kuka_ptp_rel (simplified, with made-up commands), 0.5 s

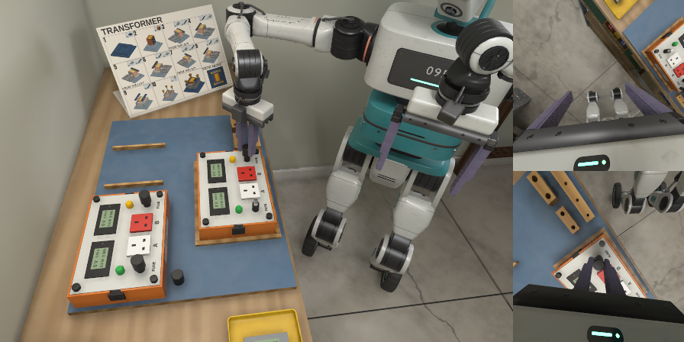R joints 77 84 -71 120 -88 96 -134, 354 -390 112, 0 0 -100, 18 98 0, 25. L joints 119 13 -92 80 -62 99 -111, 439 22 293, 0 0 -100, 0 -100 0, 128. Torso joints 320. Base. Camera 1001 -63 771, -63 -29 -72, -45 89 4

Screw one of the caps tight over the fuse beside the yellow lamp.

R: PTP_REL {A1 -0.05, A2 0.11, A3 0.12, A4 0.72, A5 0.09, A6 0.01, A7 0.62}
R: GRIP(13.3)
L: PTP_REL {A1 0.04, A2 0.08, A3 0.03, A4 0.14, A5 0.02, A6 -0.01, A7 0.07}
